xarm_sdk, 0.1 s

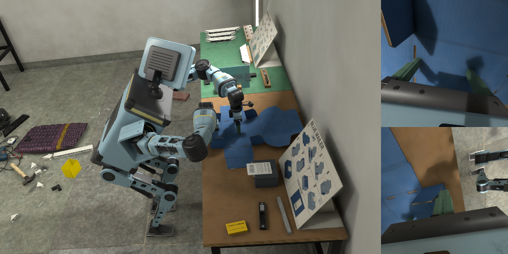R 423 -118 70, 0 0 -100, -100 4 0, 0. L 590 41 15, 2 0 -100, -1 -100 0, 109. Base. Camera 488 -1554 1326, -9 78 -63, 99 1 -12
right.set_servo_cartesian([423.0, -118.1, 69.5, 179.8, 0.0, -92.4])
right.set_gripper_position(0)
left.set_servo_cartesian([589.7, 40.9, 15.2, 180.0, -1.1, -0.4])
left.set_gripper_position(844)
base.move(0.0, 0.0, 0.0)

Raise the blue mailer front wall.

right.set_servo_cartesian([443.5, -119.4, 83.5, 180.0, 0.0, -92.4])
right.set_gripper_position(39)
left.set_servo_cartesian([588.7, 41.6, 12.0, 179.9, -0.8, -0.5])
left.set_gripper_position(846)
base.move(0.1, 0.0, 0.0)
